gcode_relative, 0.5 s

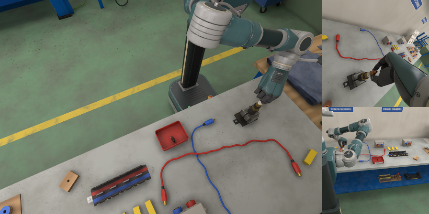R 526 -97 1004, 1 0 -100, 65 -76 1, 1, tips 14 33 124, 16 56 125, 7 43 68, -10 41 60, -21 40 54. Base. Camera 669 -594 1608, -43 16 -89, 42 91 -3

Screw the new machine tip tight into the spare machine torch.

G91 G1 X-2.0 Y-0.6 Z-0.3 A0.4 B-0.8 C-59.0 S0.0
M100 (index) 0.9 1.1 1.0
M100 (middle) 0.1 0.1 -2.7
M100 (ring) -0.4 1.0 -1.4
M100 (little) -1.0 0.6 -2.6
